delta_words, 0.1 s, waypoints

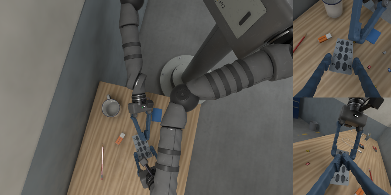R -15 760 -55, 13 24 -96, -78 -57 -25, 0. L -16 787 -126, -26 87 43, 93 10 36, 60. Camera 889, -1 99 16, 100 1 0

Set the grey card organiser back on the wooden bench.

R right 19 down 28 away 35 tipaway 21 cw 9 tipright 29 L right 2 down 43 away 6 tipaway 16 ccw 1 tipleft 3 close 9
